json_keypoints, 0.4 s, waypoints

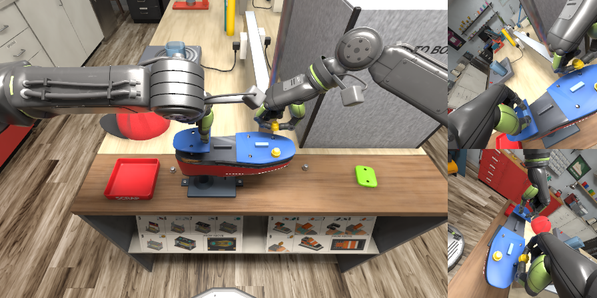R 471 -123 1021, 0 1 -100, 16 99 1, 3, tips 18 36 104, 18 63 108, 7 45 62, -10 43 56, -22 42 51. L 445 41 1034, 2 0 -100, -100 0 -2, 4, tips 17 -34 124, 17 -61 126, 6 -45 63, -10 -43 56, -22 -42 51. Base. Head 0 50. Camera 101 -1 1393, 64 0 -77, 0 -100 0
{"right": {"points": [471.2, -123.4, 1141.5, 469.3, -134.0, 1021.4, 473.0, -111.5, 1021.5], "thumb": [18.5, 36.3, 103.8], "index": [17.7, 62.8, 107.8], "middle": [6.5, 45.4, 62.2], "ring": [-10.1, 43.3, 55.6], "little": [-21.9, 41.8, 50.5]}, "left": {"points": [442.6, 41.5, 1154.0, 433.3, 41.4, 1033.7, 457.6, 41.3, 1034.3], "thumb": [17.0, -33.7, 124.4], "index": [17.1, -60.9, 125.8], "middle": [6.3, -45.1, 62.7], "ring": [-10.1, -43.2, 55.6], "little": [-21.9, -41.6, 51.0]}, "base": [0.0, 0.0, 0.000], "head": [-0.001, 0.872]}

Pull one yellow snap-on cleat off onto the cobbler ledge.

{"right": {"points": [472.5, -127.8, 1143.1, 470.4, -136.9, 1023.0, 474.2, -117.3, 1023.2], "thumb": [20.4, 57.7, 92.4], "index": [24.3, 35.3, 86.9], "middle": [6.6, 44.9, 62.6], "ring": [-10.4, 42.8, 55.8], "little": [-21.5, 41.8, 50.5]}, "left": {"points": [442.5, 41.4, 1154.1, 435.3, 41.3, 1033.9, 455.3, 41.2, 1034.4], "thumb": [19.0, -52.6, 117.4], "index": [19.1, -41.8, 118.7], "middle": [6.3, -45.2, 62.6], "ring": [-10.4, -42.7, 55.7], "little": [-21.3, -41.0, 51.1]}}
